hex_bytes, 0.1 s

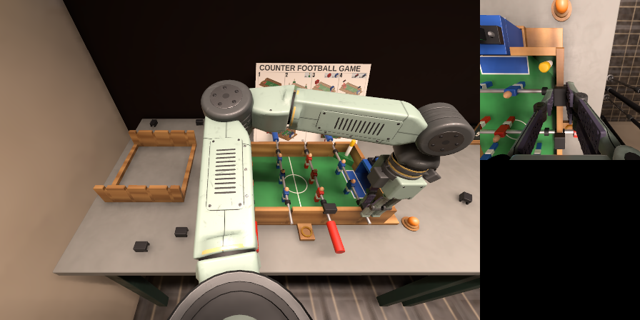R 333 453 271, 0 100 0, 0 0 -100, 20. Base. Head 0 46. Camera 547, 0 72 69, 100 0 0

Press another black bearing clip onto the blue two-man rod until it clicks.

7FE80B800800800800B2B800800800800800
